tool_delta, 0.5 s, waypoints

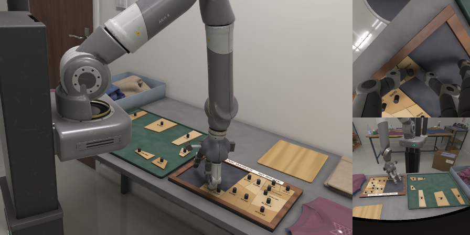R 169 674 1022, -1 100 2, -13 -2 99, 18, tips 0 -22 175, 30 104 172, 0 20 178, -30 102 172. Base. Camera 713, 3 40 92, 100 -8 0

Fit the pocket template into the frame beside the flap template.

R500500492500500500507t500495501i500517489m500501500r500521486
